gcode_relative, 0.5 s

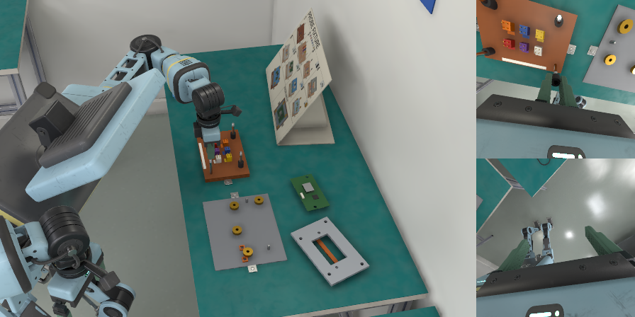R 328 -281 347, 0 0 -100, 0 -100 0, 110. L 332 415 108, 0 0 -100, 46 -89 0, 16. Base. Camera 785 -789 1337, -21 68 -70, 96 29 0

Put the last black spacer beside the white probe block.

T2 G91 G1 X-0.3 Y0.5 Z-4.8 A0.0 B0.0 C0.0 S0.1
